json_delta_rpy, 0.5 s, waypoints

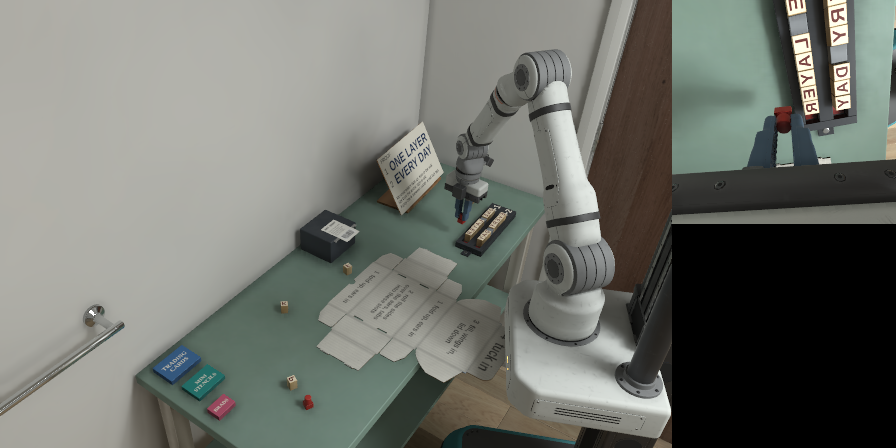R 288 -426 82, 0 0 -100, -85 52 0, 13. Base. Camera 365 1089 1123, 15 -79 -59, -98 -19 1

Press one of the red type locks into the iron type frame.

{"arm": {"position": {"x": -19.4, "y": 37.6, "z": -13.5}, "rotation": {"roll": 0.2, "pitch": 0.0, "yaw": 6.7}, "grip": 0.00}, "base": {"forward": -0.1, "left": 0.0, "turn_left": 0.0}}
